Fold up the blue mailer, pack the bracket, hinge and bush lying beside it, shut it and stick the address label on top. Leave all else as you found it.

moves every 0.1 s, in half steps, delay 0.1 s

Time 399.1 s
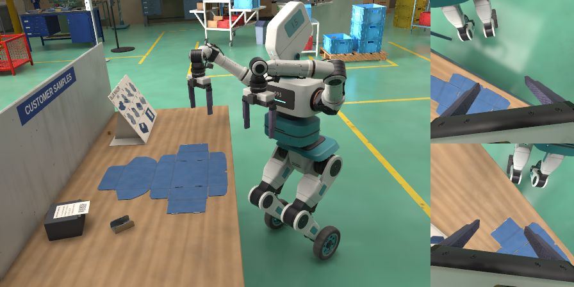C525 R471659690500600500563500423128e484604763 L534652599500600500563500423128e607597609

hold
R500496500 L500496500
R500488500e500488500 L500488500e500488500
R500476500e500476500 L500476500e500476500
R500466500e500466500 L500466500e500466500
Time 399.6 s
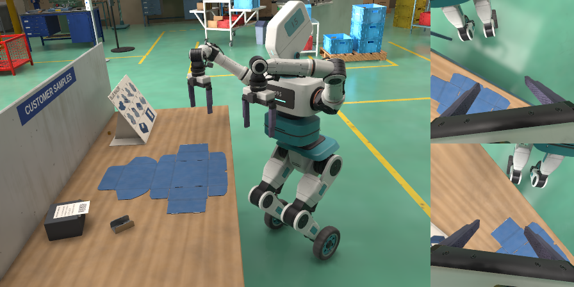C525 R471657690500600500563500423128e484603763 L534650599500600500563500423128e607596609

R500458500e500460500 L500458500e500460500
R500448500e502454498 L500450500e500456502
R500450500e502456498 L500450500e498456502
R500458500e500460500 L500456500e500458500
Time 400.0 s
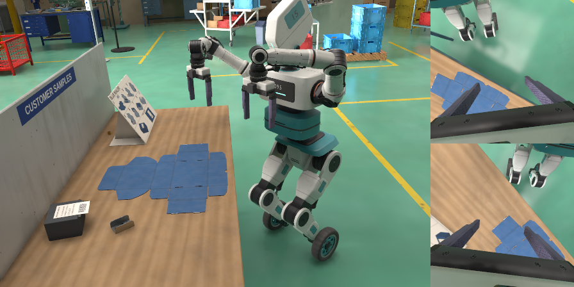C525 R471647690500600500563500422128e484594763 L534640599500600500563500423128e607587610

R500462500e500460500 L500462500e500460500
R500464500e500462500 L500464500e500462500
R500462500e500462500 L500462500e500462500
R500462500e500462500 L500462500e500462500
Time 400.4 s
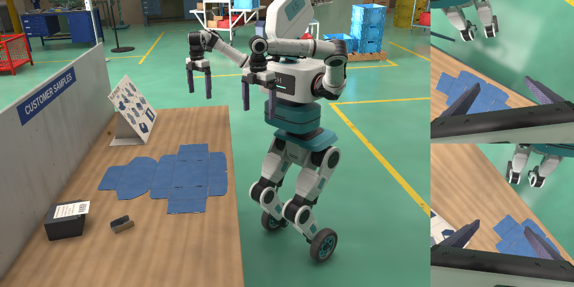C525 R471638690500600500563500423128e484585763 L534631599500600500563500423128e607579610

R500464500e500462500 L500464500e500462500
R500462500e500462500 L500462500e500462500
R500460500e500462500 L500460500e500462500
R500464500e500462500 L500464500e500462500
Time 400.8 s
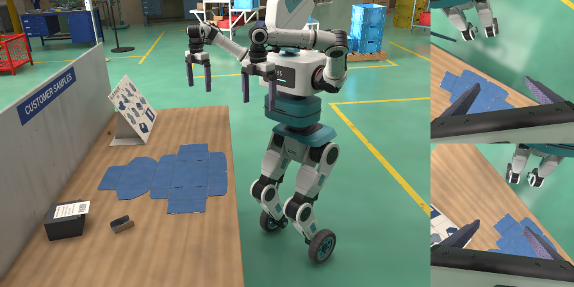C525 R471629690500600500563500422128e484577763 L534622599500600500563500423128e607570610

R500466500e498462500 L500464500e500462498
R500460500e500460500 L500460500e500460500
R500458500e500460500 L500460500e500460500
R500462500e500460500 L500462500e500460500
